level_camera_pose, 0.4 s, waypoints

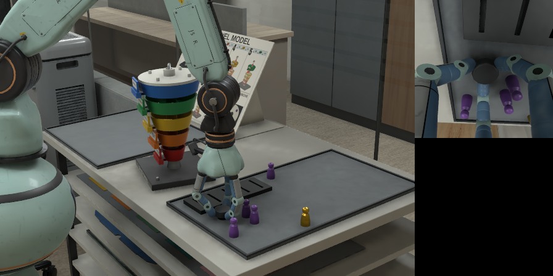R 15 583 1145, 0 100 0, 99 0 17, 28, tips 0 -21 145, 21 12 146, -20 10 146. Base. Camera 1389, -1 34 94, 100 3 0
R504646536500600500599500517028t500500500i500500500m500500500 B500500500

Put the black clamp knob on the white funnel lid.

R504644536500600500599500517014t500518491i475486485m526488485
